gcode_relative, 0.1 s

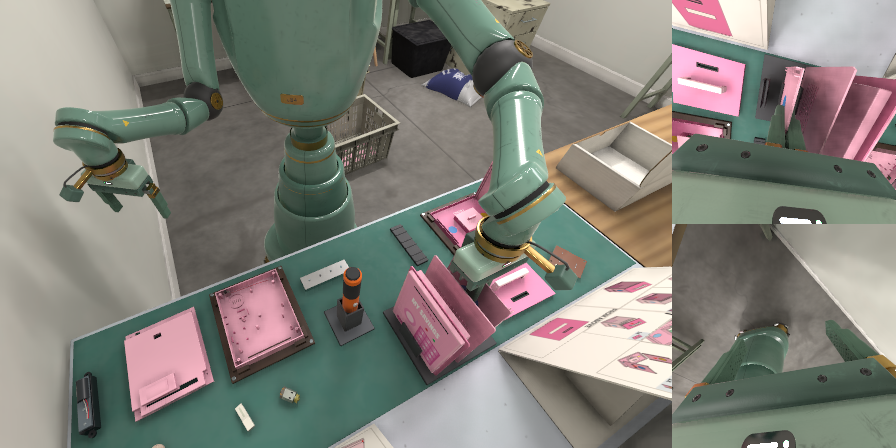R 463 -293 90, 0 0 -100, 0 -100 0, 110. L 589 421 147, 11 8 -99, 57 -82 0, 1. Camera 859 218 637, -61 -9 -79, -15 99 1

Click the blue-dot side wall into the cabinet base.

T2 G91 G1 X-0.3 Y-0.7 Z12.4 A0.0 B0.0 C0.0 S0.4
